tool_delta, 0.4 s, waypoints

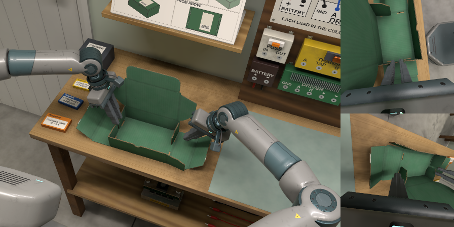R 111 1040 744, -42 85 31, -85 -49 20, 0. L -138 1040 815, 26 96 -8, -31 1 -95, 16. Base. Camera 1869, 4 78 63, 100 -5 0

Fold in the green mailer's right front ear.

R593518456503492498501 L498501508499499500501 B500500500
